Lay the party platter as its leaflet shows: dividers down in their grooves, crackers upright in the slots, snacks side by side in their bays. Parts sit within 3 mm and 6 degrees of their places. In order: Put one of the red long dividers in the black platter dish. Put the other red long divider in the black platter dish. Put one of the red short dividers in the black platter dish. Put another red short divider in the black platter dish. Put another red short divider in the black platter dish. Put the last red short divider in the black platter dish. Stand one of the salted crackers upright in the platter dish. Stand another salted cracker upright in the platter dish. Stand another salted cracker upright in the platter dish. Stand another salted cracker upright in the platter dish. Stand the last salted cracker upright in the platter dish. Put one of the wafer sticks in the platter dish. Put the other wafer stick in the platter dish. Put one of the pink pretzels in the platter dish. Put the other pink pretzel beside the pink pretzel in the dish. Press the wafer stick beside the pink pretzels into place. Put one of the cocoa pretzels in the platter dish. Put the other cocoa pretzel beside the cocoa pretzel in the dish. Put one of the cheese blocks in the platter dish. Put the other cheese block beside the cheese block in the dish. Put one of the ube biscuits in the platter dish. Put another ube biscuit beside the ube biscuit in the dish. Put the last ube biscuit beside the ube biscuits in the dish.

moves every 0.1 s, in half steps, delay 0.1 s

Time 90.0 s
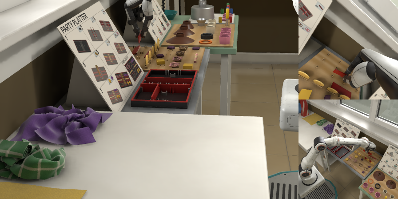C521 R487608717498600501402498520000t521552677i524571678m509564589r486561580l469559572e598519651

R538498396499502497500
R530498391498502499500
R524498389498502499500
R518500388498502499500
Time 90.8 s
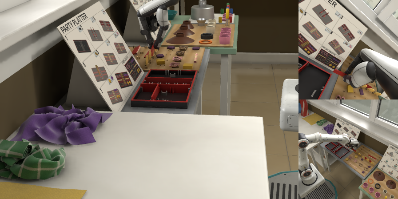C521 R499608670497600502403497525000t521552677i524571678m509564589r486561580l469559572e621506627

R515498388499502502500
R515498388
R515500388497502501500t504515495
R515500388
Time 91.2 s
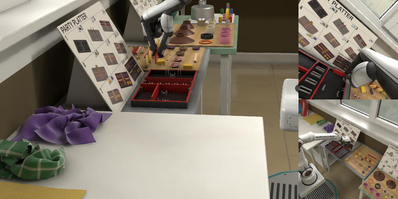C521 R502608646496600503404496526000t521552677i524571678m509564589r486561580l469559572e631505622

R516500387498502499500
R515500388498502499500
R517502389497502501500
R516506394
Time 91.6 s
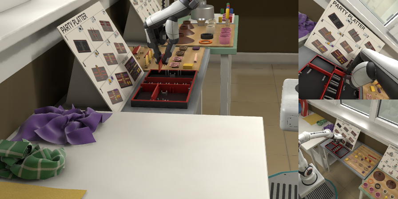C521 R505608622496600504404495528000t521552677i524572678m509564589r486561580l469559572e636505621

R516520401498502499500
R514536419
R513548439
R509544463496500500500
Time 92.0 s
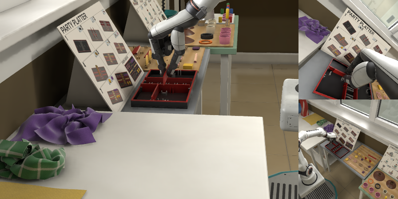C521 R508612601495600504405494530000t521552677i524572678m509564589r486561580l469559572e633505620

R505524484
R502506497
hold
hold
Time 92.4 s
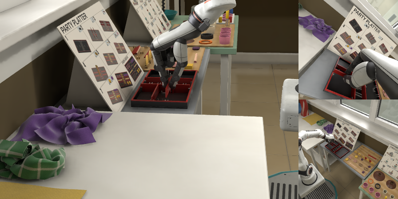C521 R509618596495600503405494530000t521552677i524572678m509564589r486561580l469559572e630505619

R501498503
hold
hold
hold
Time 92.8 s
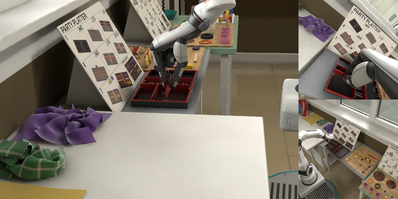C521 R509618596495600502405495530000t521552677i524571678m509564589r486561580l469559572e630505619

hold
hold
R502500504
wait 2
R498504511499502497500
R498508518498504496500
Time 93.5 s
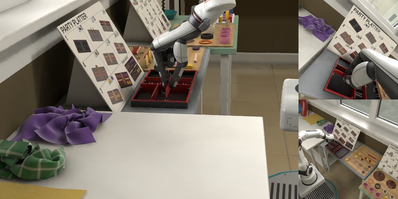C521 R509618596495600502405495530000t521552677i524571678m509564589r486561580l469559572e630505619

R499508516498504496500
R501504510
R501504506
R502504504
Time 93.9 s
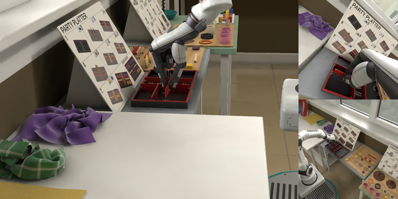C521 R509620599498600501405498532000t522552677i524571678m509564589r486561580l469559572e629505619

R502508504
R503512502
R503514502
R502514501
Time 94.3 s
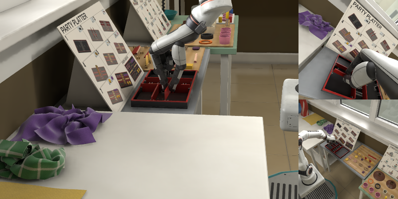C521 R509622599498600501405498532000t522552677i524571678m509564589r486561580l469559572e628505618

R502516501
R502514501
R501506503
hold
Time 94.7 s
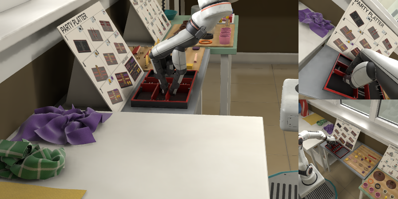C521 R509625599498600501405498532000t522552677i524571678m509564589r486561580l469559572e626505618

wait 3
R501500503
R501504503
hold
hold
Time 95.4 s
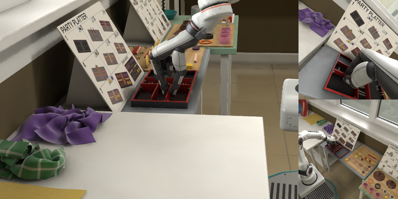C521 R509626599498600501405497532000t522552677i524571678m509564589r486561580l469559572e625505618

Rt502512497i500496499
Rt501504499i500499500
Rt500499500i500501500
Rt500499500i500501500
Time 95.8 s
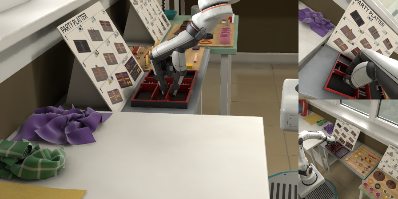C521 R509626599498600501405497532000t521551677i524572678m509564589r486561580l469559572e625505618

Rt500498500i500502501
Rt500499499i499504501
Rt500496499i498509501m500499502r500499502l500499502
Rt500490500i497520502m500499508r500500505
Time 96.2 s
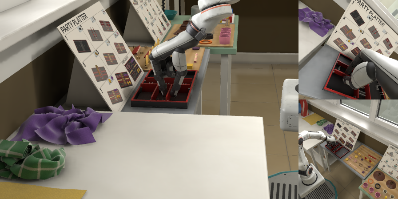C521 R509626599498600502405498532000t521549677i524574678m509564589r486561580l469559572e625505617

Rt500487500i497522501m500499506r500498505l501497507
Rt500492500i498513499m500497507r500497509l501498505
Rt500498500i500503498m500497506r500497508l501497505
Rt500503500i500504499m500498506r500499507l501498504
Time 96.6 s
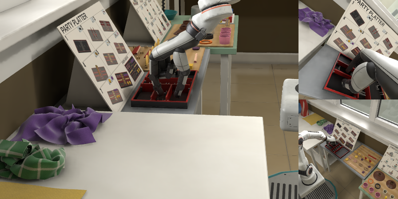C521 R509626599498600502405497532017t521537676i522589679m509562597r486559586l469556578e625505618

R499494502t500504500m500500503r500500503
R499476502i499505501m500501503r500500502l501500503
R498452506i499505501
R496434528m500501502r500500501l500501502
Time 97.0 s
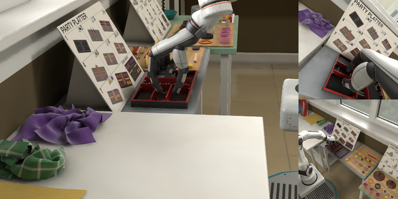C521 R508623599498600502405497532015t521541676i522593678m509560603r486557593l470554583e626505618

R493430555i500499500m500501502
R489448583498498499500l500501501
R489476602
R488492611500498500500
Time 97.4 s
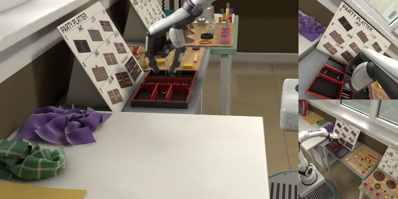C521 R507611613498600501405498531015t521541676i522593678m509561605r486557594l470555584e634505620

R487496613
R487498613502498501500
R487500613503498499500
R485500612503498499500
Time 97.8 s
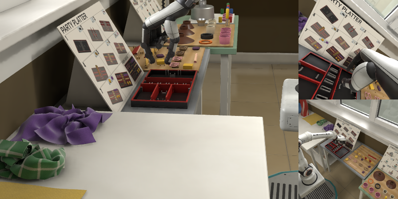C521 R504611636499600499404499529015t521541676i522593678m509561605r486557594l470555584e632505621

R481500611
R478500612
R477500609503498499500
R475500610
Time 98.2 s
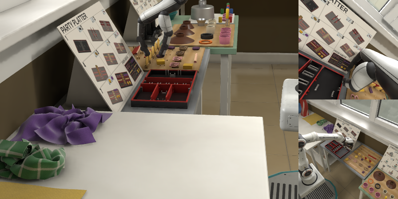C521 R499611660500600499404500528015t521541676i522593678m509561605r486557594l470555584e624505624

R471500608
R468500605502498501500
R466498604
R466498602
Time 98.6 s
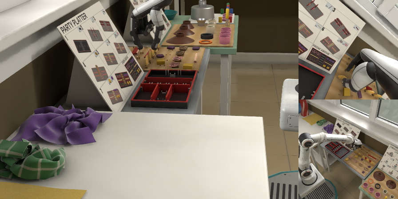C521 R492611684500600499403501526015t521541676i522593678m509561605r486557594l470555584e612509633

R464498603502498501500
R464500603
R466502602
R469516592503500502500
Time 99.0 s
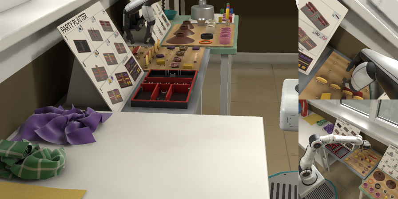C521 R485611706501600499403501524015t521541676i522593678m509561605r486557594l470555584e600516645

R474532581
R481542559502500501500
R488542540
R495528518
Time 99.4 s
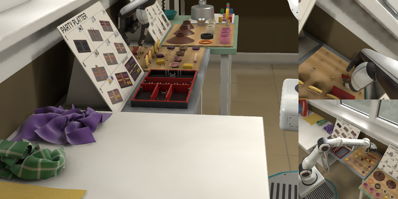C521 R479618722501600499403502524015t521541676i522593678m509561605r486557594l470555584e590526657

hold
hold
hold
hold
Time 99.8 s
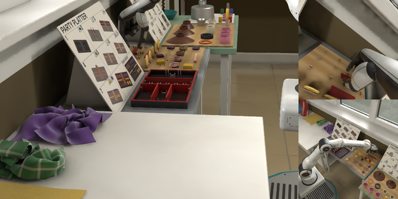C521 R479621724501600500403501524015t521541676i522593678m509561605r486557594l470555584e589528658

hold
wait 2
R500498496
hold
R502498497
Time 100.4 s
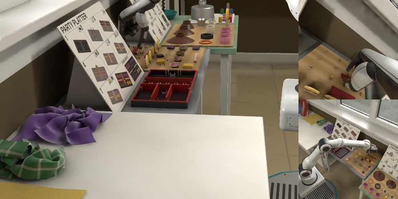C521 R479621724500600500403501524015t521541676i522593678m509561605r486557594l470555584e589527658

hold
hold
R503514499502498501500
R504528500
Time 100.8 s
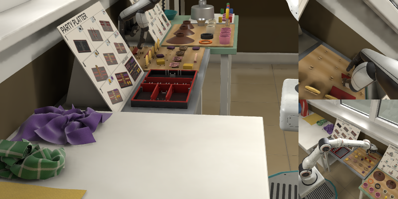C521 R479621723500600500403500524015t521541676i522593678m509561605r486557594l470555584e589527658

R504530500
R501520498
R501510498
hold
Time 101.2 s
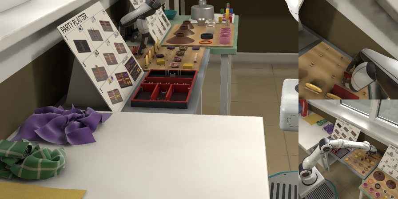C521 R479627723500600500403500523015t521541676i522593678m509561605r486557594l470555584e588528659

hold
hold
R500500500
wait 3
Rt500504500i500495500
hold
Rt500505500i500495500
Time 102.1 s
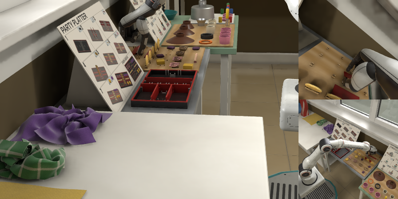C521 R479627724500600500403500523014t521541677i522592678m509561605r486557594l470555584e588528659

Rt500504500i500494500
Rt500504500
Rt500504500i501494500
Rt500499500i501493500
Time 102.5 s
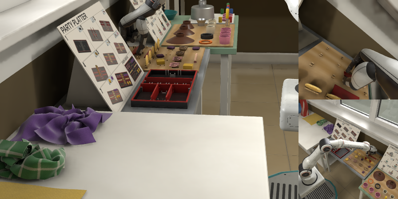C521 R479627724500600500403500523006t521546677i522586679m509561606r486557594l470555584e588528659

Rt500501499i500497499
Rt500505499i501495498m500500498r500500499l500500499
Rt501509498i501494497m500499495r500500496l501501496
Rt501508498
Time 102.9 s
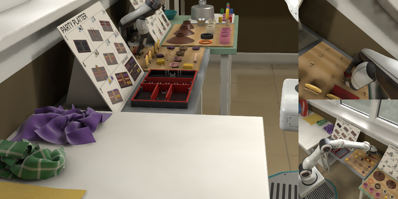C521 R479627724500600500403500523005t521546676i522583678m509562605r486557594l470555584e588528659

Rm500500495r500500496l501501496
Rt500501500i500498500m500500495r500500496l501501497
Rr500500496l500501497
Rm500500496r500501496l500501497
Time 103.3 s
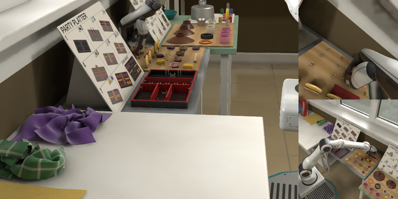C521 R479628724500600500403500523000t522553675i523578677m509561599r486557588l470557579e588528659

Rt500502500i500498500m500500496r500501496l500501497
Rt500503499l500501497
Rt500504499i500498499m500501497r499501497
R500498500i500497499r499502498
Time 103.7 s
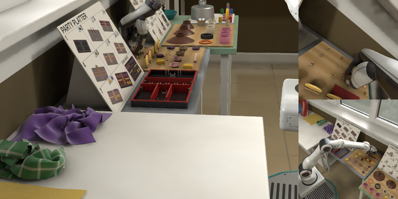C521 R479627724500600500403500523000t522553676i523577677m509561594r486558584l470558575e588528659

R498498499m500502498
R496498500
hold
R497496501
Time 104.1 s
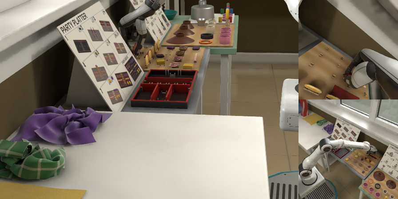C521 R478627724500600500403500523000t522554675i523577677m510563592r486560582l469558574e588529659

hold
hold
hold
hold
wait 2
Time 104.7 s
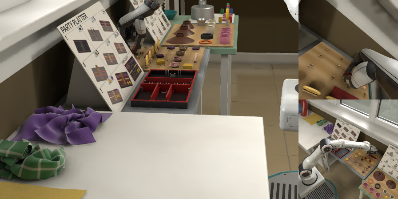C521 R478627724500600500403500523000t522554675i523577677m510564592r486560582l469558574e587529659

R499498487
R499498476
R499498468
R499498468
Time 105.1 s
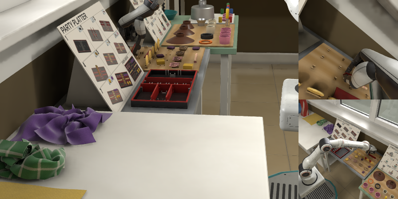C521 R478627721500600500403500523000t522554675i523577677m510564592r486560582l469558574e588528658

R497496467
R499498468
R498498473
R499498476
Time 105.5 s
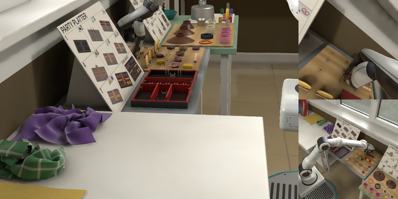C521 R477627714500600501403500523000t522554675i523576677m510564592r486560582l469558574e589526655

R499500483
hold
hold
Rt500501500
Ri500499500
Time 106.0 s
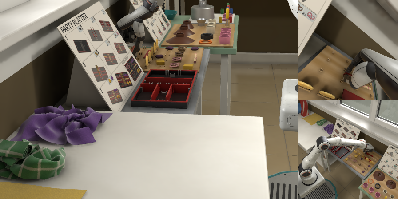C521 R477627712500600501403500523000t522554675i523577677m510564592r486560582l469558574e589525653

R502500501t500499500i500501500
R502498508
R503496518
R504494527i500501500
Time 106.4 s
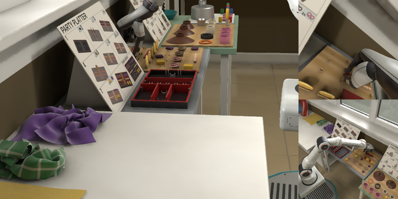C521 R477627712500600500403500523000t522553675i523577677m510564592r486560582l469558574e589525654

R505492529
R504492531
R505494529
R504494527
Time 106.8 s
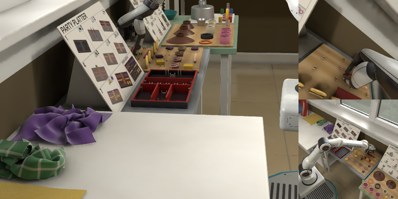C521 R477626719500600500403500523000t522553675i523578677m510564592r486560582l469558574e588527657

R501492520
R502494511
hold
hold
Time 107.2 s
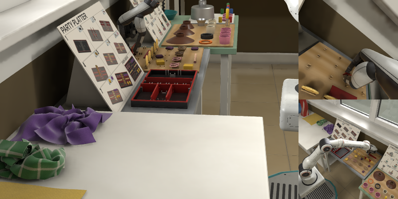C521 R478625723500600500403500523000t522553675i523578677m510564592r486560582l469558574e588529659

hold
hold
Rt500501501i500499501m499498514r500497512l501497510
hold
R500498493i500498501
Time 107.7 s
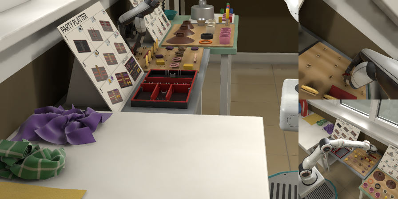C521 R478625723500600500403500523000t522553676i523578678m509562599r486557588l470556579e588529659

R500500481t499503500i500496500l500500503
R498502473t499504500i500496500
R500504471t500502500i500497499
R498506473t501505498i501494497m500500497r500501497l500500498
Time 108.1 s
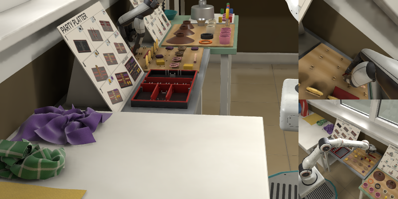C521 R477625719500600500403500523000t521555677i523577679m509562605r486557594l470555585e588527657

R499506476t502508497i502490496m500499495r500500496l501501496
R502504482t502509497r500500496
Rm500500495r500500496l501501496
R502502497m501500495r500500496l501501496
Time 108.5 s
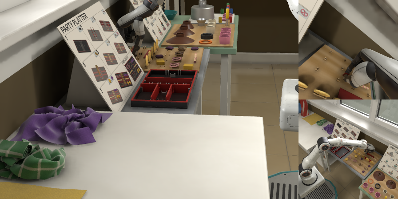C521 R477626715500600501403500523000t521555676i524575678m509561601r486557590l470556581e589526655

Rr500501496
Rm500500496r500501496l500501497
Rt501504499i501496499m500500499r500500499l500500499
Rt499500500i500501500m499500502r500499502l500499502
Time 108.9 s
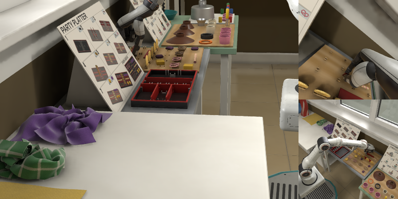C521 R477626715500600500403500523000t521555676i524575678m509561595r486558585l470558577e589526655

Rt500499500m500500503l500499502
Rt500498500i500501500r500500502
Rt501498500i500502500
Rt500497500i499503500
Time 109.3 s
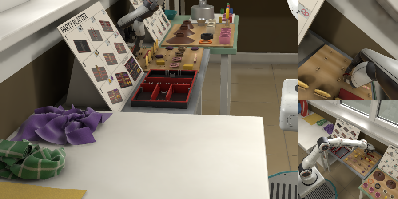C521 R477627715500600500403500523000t521553676i524577678m509561598r486557587l469557579e589526655

Rt500491500i498510500m500500503r500500502l501500502
Rt500493500i498510500r500500503l501499503
Rm500500503l501499504
Rm500500503r500500503
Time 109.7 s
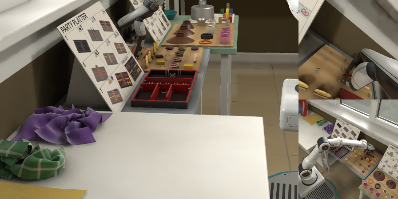C521 R477627715500600500403500523007t521545676i522586678m509561601r486557590l470556581e589526655

Rm500500503r500500503l500500503
Rm500500503
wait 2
R502492508r500500501
R503486518
